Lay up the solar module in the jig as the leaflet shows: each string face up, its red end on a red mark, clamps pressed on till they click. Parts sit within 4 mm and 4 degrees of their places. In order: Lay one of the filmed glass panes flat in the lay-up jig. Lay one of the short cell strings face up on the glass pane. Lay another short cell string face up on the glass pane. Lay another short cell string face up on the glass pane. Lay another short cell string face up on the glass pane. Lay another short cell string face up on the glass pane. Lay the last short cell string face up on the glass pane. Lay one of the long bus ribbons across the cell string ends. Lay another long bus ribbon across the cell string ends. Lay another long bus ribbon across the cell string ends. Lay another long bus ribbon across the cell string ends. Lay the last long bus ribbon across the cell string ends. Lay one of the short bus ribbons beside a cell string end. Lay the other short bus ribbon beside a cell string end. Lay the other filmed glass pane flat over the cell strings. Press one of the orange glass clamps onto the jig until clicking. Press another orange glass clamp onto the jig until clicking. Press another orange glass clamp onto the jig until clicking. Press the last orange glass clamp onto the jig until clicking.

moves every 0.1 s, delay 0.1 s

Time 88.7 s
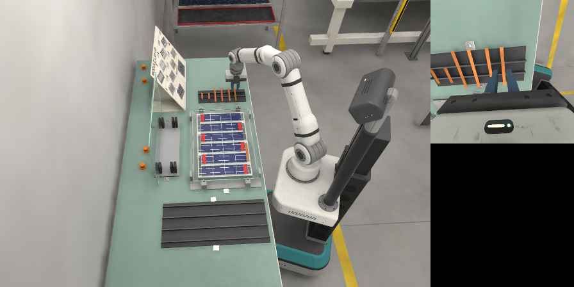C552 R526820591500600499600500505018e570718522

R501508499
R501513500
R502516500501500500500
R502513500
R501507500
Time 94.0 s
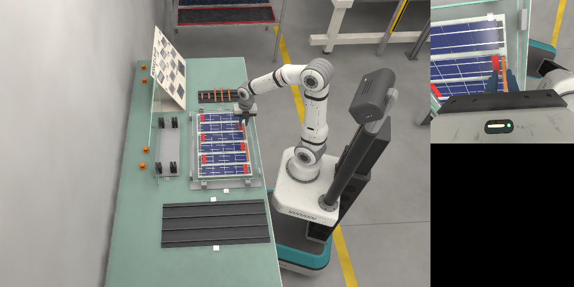C552 R532815528499600499600501504018e587699484

R486499556
R486501556
R486501556
R486500557
R486500557
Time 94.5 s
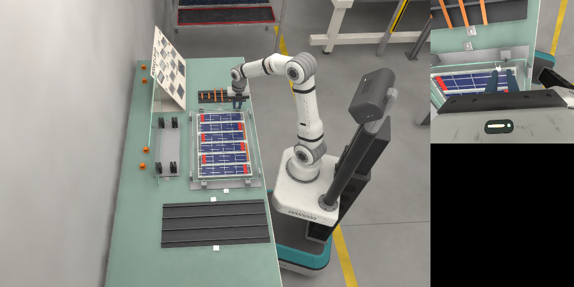C552 R525815558500600498600500504018e575706502

R487502556
R487506554
R488511550
R490513537
R494511524
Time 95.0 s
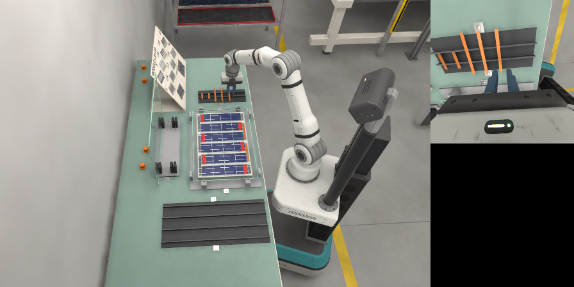C552 R519818586500600498600500504018e567718521

R497505511
hold
R500500500
hold
R500501500
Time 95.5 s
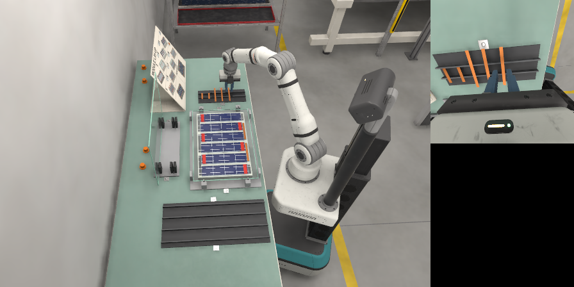C552 R518820590500600499600500504018e566720523

R501504499501499500500
R501508499
R501512500501500500500
R501515500
R501513500
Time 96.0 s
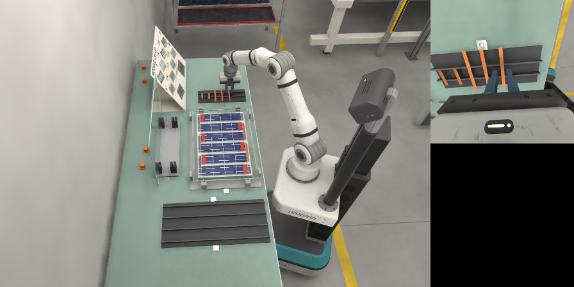C552 R518825590500600500600500505018e565721524

R501508500
R500503500
hold
R500500500501500500489
hold
